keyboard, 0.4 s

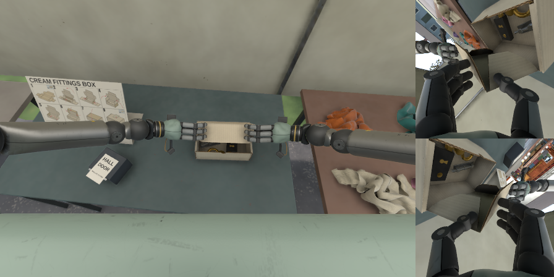R 169 618 390, -89 35 30, -46 -64 -62, 36, tips 0 -23 142, 23 32 146, 0 30 145, -23 31 146. L -32 620 399, 90 36 24, -43 63 65, 38, tips 0 26 142, 23 -34 146, 0 -30 145, -23 -30 146. Base. Head 0 60. Camera 1613, 0 87 50, 100 0 0

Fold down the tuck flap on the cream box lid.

R> f1 s1 i1 l1 z34 thumb 0 -21 1 index 0 7 1 middle 0 7 1 ring 0 7 1 L> f1 s1 i2 j1 x2 thumb 0 8 3 middle 0 0 1 ring 0 0 1
